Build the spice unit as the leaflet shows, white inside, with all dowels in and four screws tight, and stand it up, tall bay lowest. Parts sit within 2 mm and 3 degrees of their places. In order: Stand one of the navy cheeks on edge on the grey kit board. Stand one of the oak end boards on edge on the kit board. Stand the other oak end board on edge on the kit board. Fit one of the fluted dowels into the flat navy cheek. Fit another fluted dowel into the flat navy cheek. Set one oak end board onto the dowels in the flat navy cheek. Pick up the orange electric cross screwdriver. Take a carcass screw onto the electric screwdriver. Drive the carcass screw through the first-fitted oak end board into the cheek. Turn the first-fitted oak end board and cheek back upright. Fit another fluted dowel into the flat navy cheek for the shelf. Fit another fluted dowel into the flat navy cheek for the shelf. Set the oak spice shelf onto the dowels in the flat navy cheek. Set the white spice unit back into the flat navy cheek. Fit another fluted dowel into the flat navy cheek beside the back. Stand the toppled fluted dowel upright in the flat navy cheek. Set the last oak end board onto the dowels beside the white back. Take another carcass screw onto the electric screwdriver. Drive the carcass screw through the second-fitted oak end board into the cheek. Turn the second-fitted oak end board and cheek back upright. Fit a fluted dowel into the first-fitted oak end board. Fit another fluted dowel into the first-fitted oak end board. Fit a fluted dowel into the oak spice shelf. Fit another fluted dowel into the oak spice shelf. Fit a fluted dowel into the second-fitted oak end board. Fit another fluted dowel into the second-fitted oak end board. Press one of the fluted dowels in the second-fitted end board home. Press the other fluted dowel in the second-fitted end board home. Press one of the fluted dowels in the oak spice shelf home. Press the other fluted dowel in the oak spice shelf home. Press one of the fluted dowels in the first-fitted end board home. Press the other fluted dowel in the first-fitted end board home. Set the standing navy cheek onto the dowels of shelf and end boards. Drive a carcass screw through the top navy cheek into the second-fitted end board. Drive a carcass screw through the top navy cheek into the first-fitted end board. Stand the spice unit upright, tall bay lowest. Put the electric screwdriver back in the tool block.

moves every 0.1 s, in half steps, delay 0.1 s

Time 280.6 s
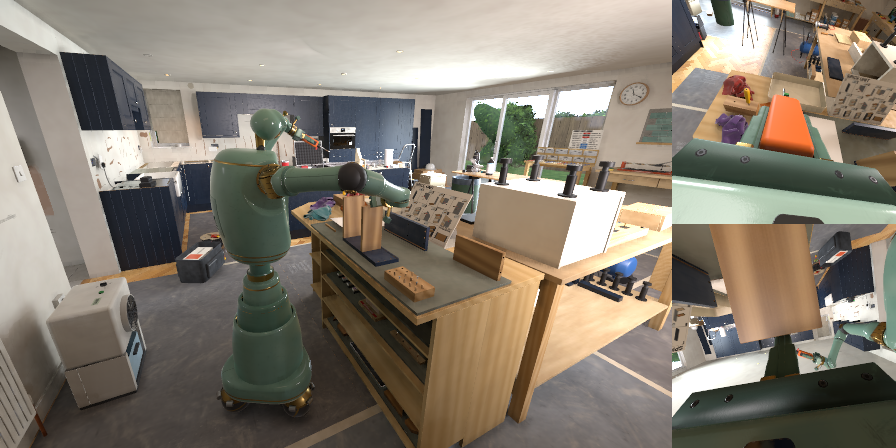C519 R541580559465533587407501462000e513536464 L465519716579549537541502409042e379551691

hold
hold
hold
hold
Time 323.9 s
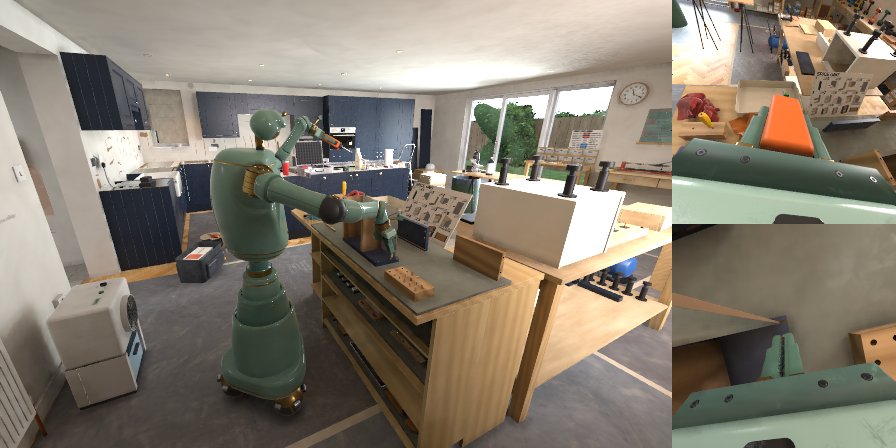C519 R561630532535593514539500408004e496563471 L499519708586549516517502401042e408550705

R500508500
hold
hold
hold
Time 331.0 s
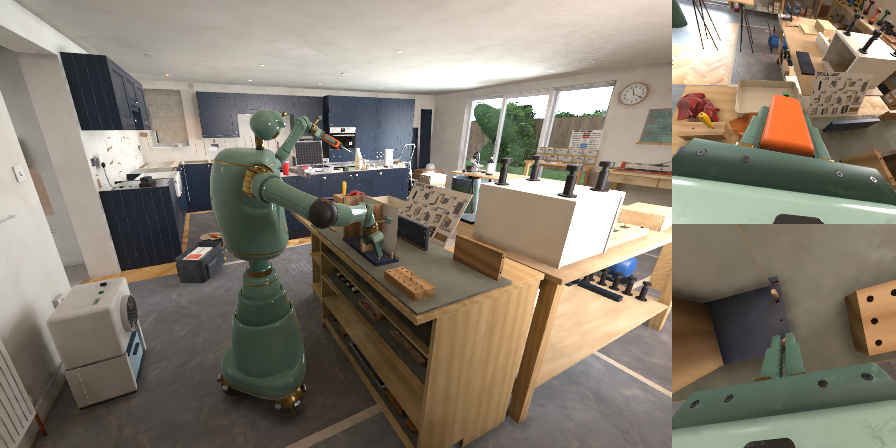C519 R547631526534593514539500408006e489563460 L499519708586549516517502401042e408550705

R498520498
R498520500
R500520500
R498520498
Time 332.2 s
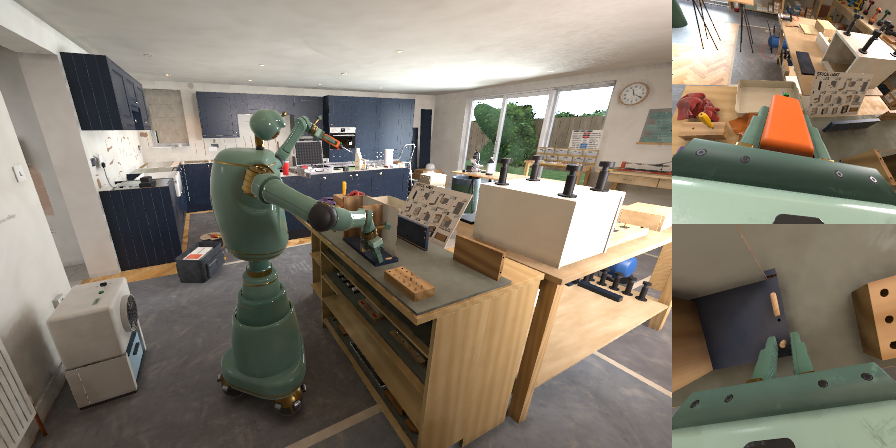C519 R547637526534593515539500408019e489565461 L499519708586549516517502401042e408550705

R500464500
R498456498
R498460498
R498476498
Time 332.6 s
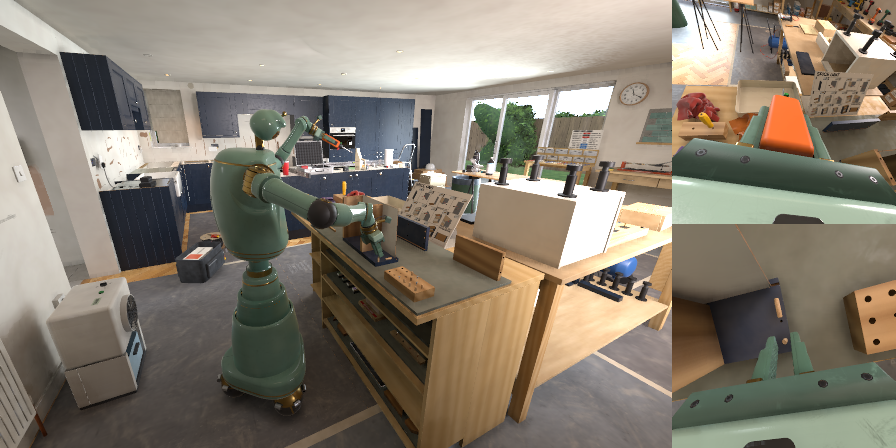C519 R547629526535593515539500408019e489563460 L499519708586549516517502401042e408550705

R500494500
hold
hold
hold
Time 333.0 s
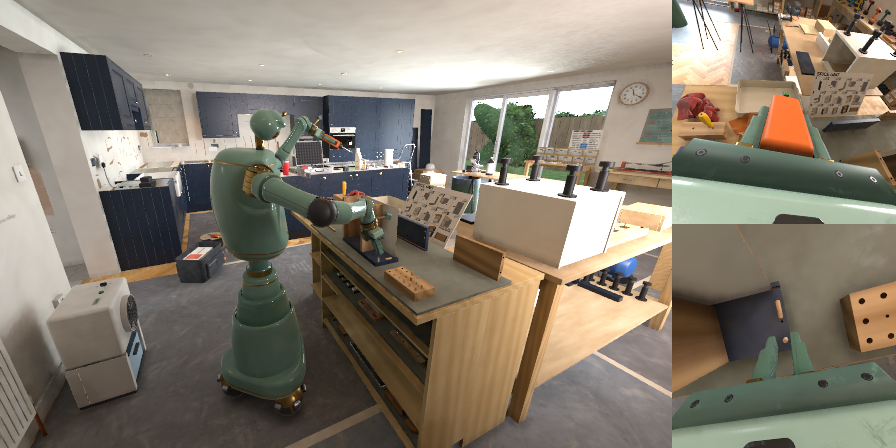C519 R547626526534593515539500408019e489561459 L499519708586549516517502401042e408550705

R500498500
R502496500500500496500
R508498505505500488500e496496494
R516504507509500481500
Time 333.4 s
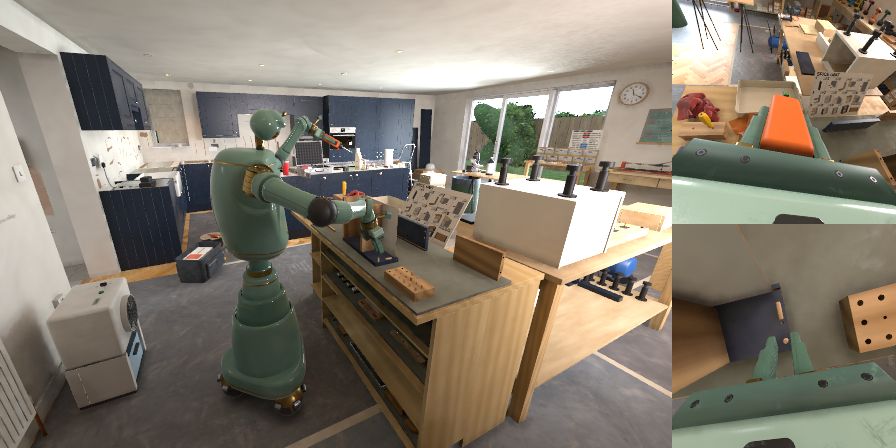C519 R548626527537592515539500408019e489561459 L499519708586549516517503401042e408550705

R525512510512502473500
R529518512512502469500
R529522512512502469500
R525524512510500475500
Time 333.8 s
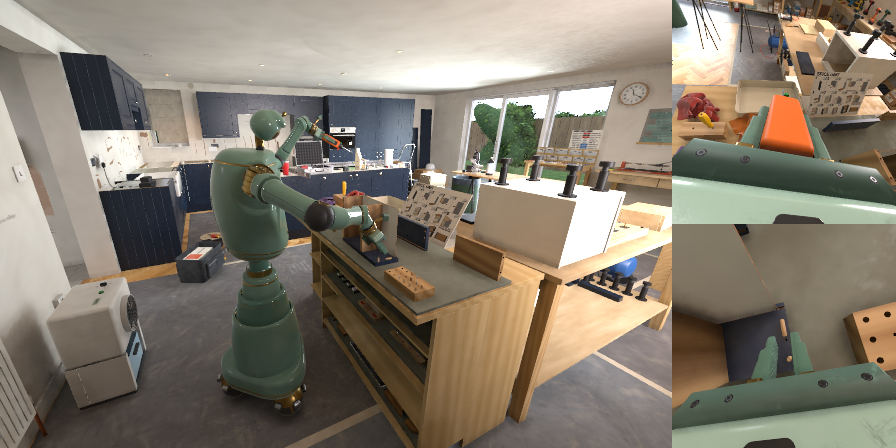C519 R553628529554581522538500407019e487564458 L499519707586549516517502401042e408550705

R519526509507500484500
R516526505505500492500
R512524505
R508518503
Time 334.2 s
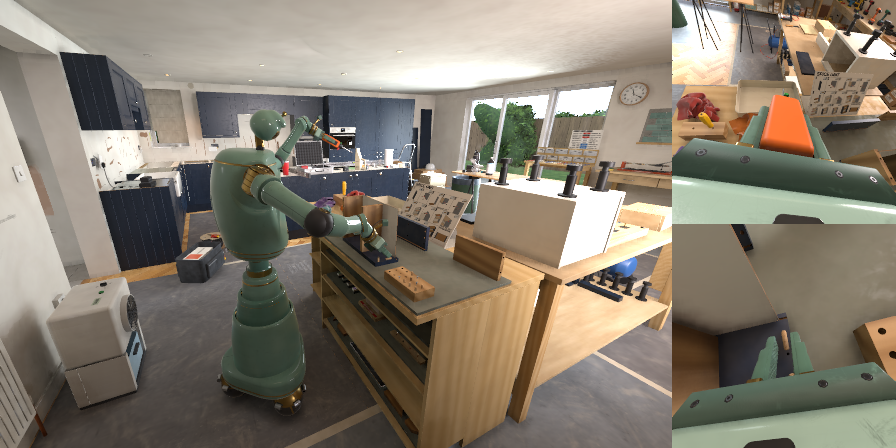C519 R558633531562574525538500407019e486570459 L499519708586549516517502401042e408550705

hold
hold
hold
R498506498
R496510498
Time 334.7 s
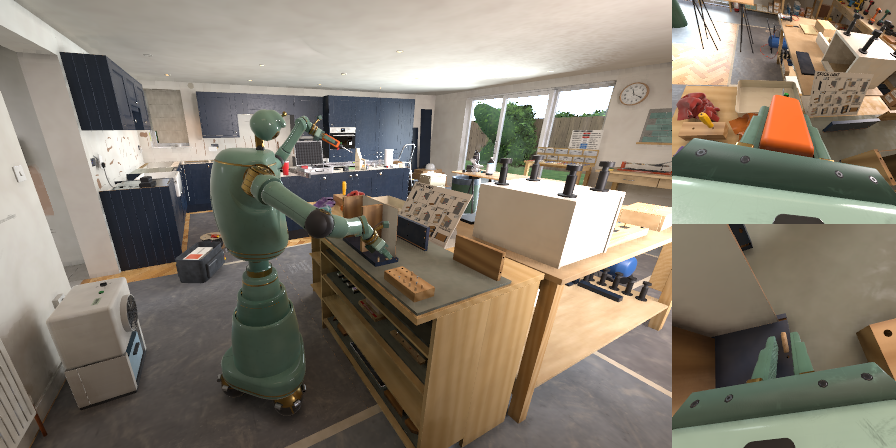C519 R558634531562574525538500407019e486571460 L499519708586549516517503401042e408550705

R496510498
R498510498
hold
R498508500
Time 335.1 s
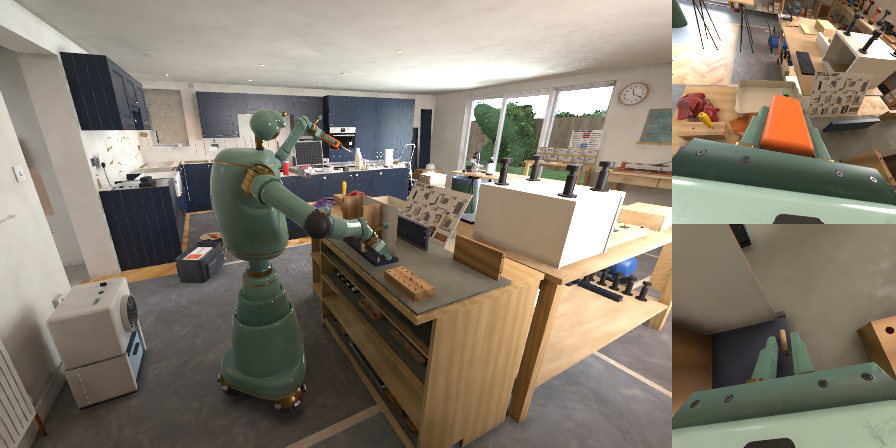C519 R558636531562574525538500407019e486572460 L499519708586549516517502401042e408550705

hold
hold
hold
hold
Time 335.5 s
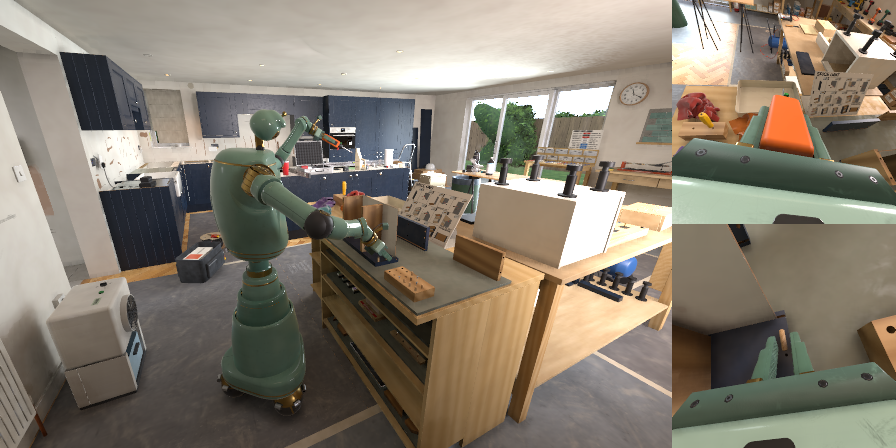C519 R558636531562574525538500407019e486572460 L499519708586549516517502401042e408550705

hold
R498506500500500500481
hold
hold
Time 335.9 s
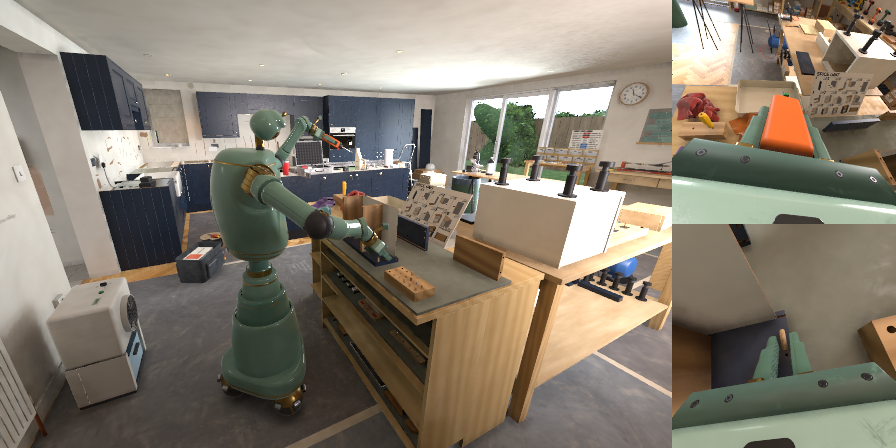C519 R558636531562574525538500407007e486572460 L499519708586549516517502401042e408550705

hold
R500504500
R500500500
R500492500
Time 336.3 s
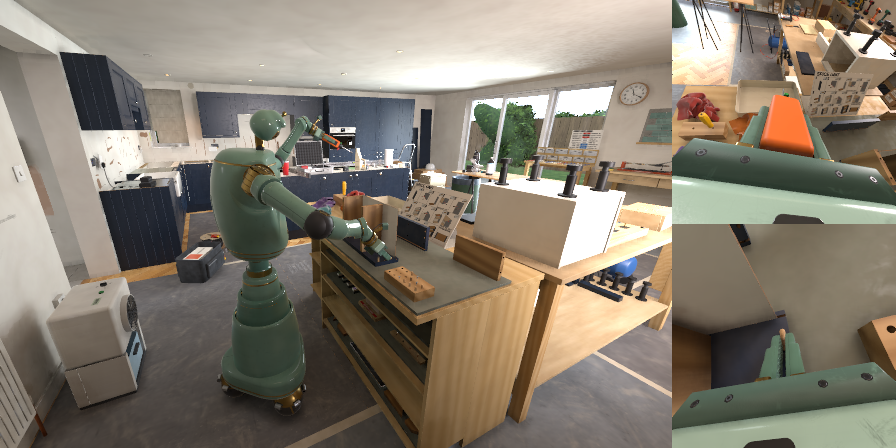C519 R558636531562574525538500407006e486572460 L499519708586549516517502401042e408550705

R500480498
R498472498
R500470498
R500472500
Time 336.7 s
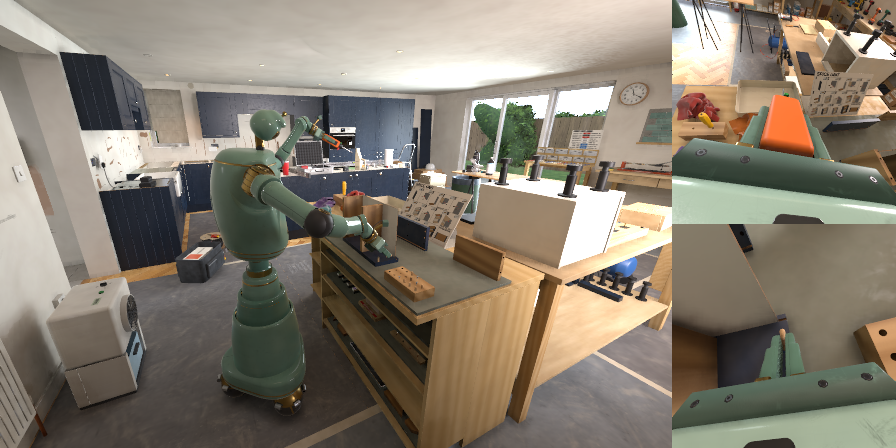C519 R558632531562574525538500407006e486570459 L499519708586549516517502401042e408550705

R500484500
hold
hold
R498502498490490495500
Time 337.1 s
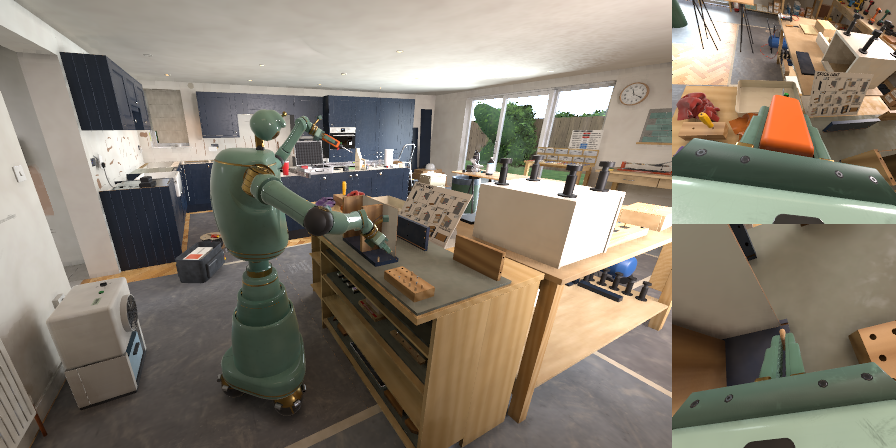C519 R558628531562574525538500407006e486568459 L499519708586549516517502401042e408550705

R496500496479476490500
R497498492465460483500e502478494
R497496490453444479500
R497496490444434476500
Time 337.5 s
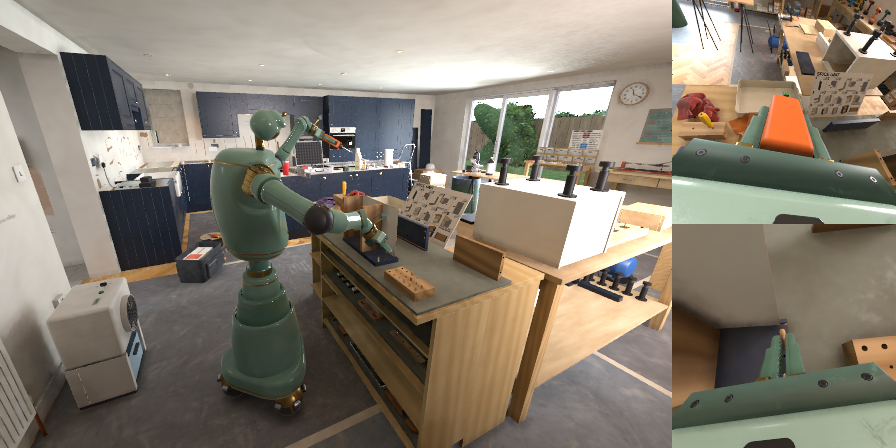C519 R557627530563573525553483417006e486566458 L499519708586549516517502401042e408550705

R497496490442432474500
R497498492440430472500
R496500494438430472500
R498502494438430472500
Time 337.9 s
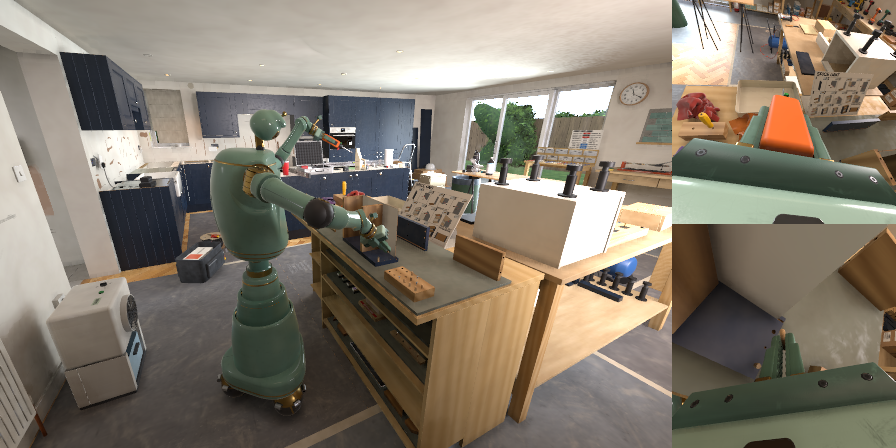C519 R557626528564572526576443468006e486561456 L499519708586549516517503401042e408550705

R500502496438432472500e510472505
R502504500438432472500
R504506502436432471500
R506508504436432471500
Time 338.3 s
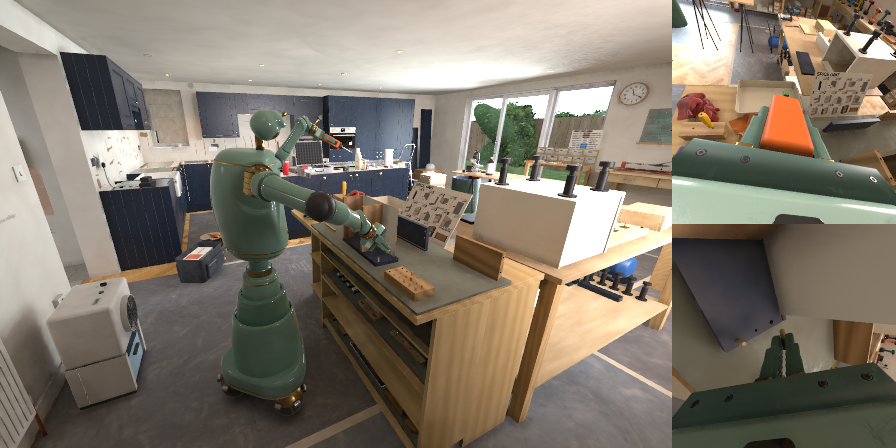C519 R557625528566570526560430537006e488555457 L499519707586549516517503401042e408550705

R506508506436432471500
R507510509436434471500
R507510509438436472500
R507512511440436472500e515488519
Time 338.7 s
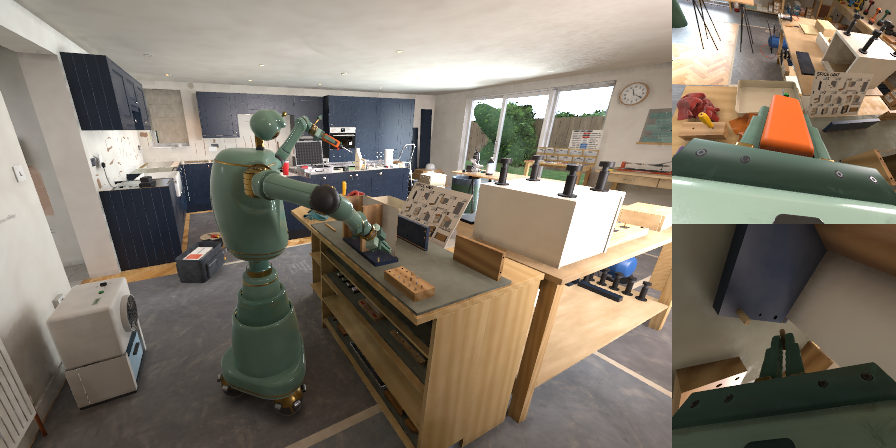C519 R558627529567569526513453587006e492551461 L499519707586549516517503401042e408550705

R507512509444442474500e511502517
R505510508457456481500e505504508
R504506506471472486500e504504506
R502504502486486493500
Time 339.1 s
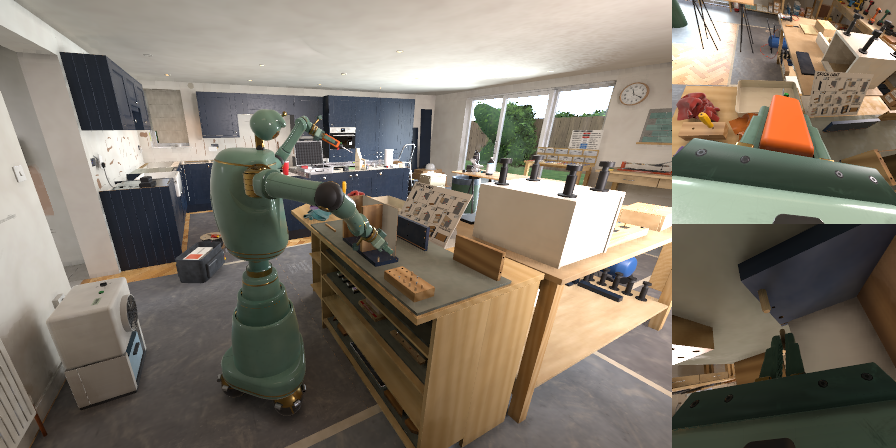C519 R560629531568567528468493595006e494550465 L499519708586549516517503401042e408550705

R500504500496496498500
hold
R498502500500500500500
hold
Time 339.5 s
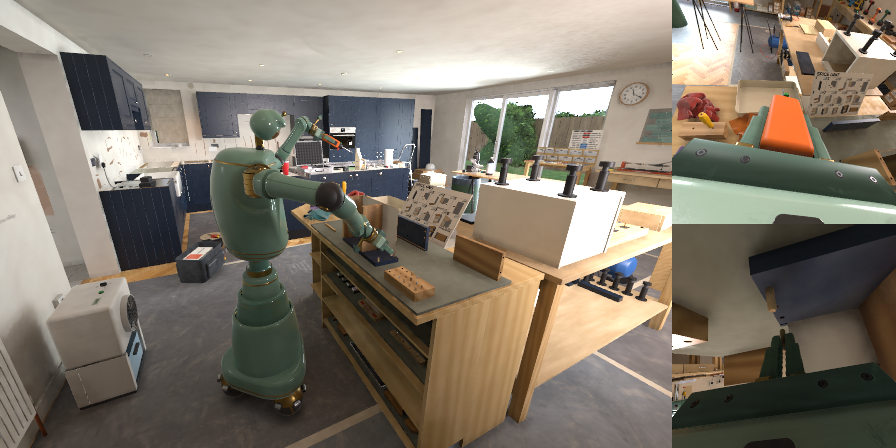C519 R560629532569567527462501593006e495550465 L499519708586549516517503401042e408550705

hold
R498508500
R498512500
R498514500
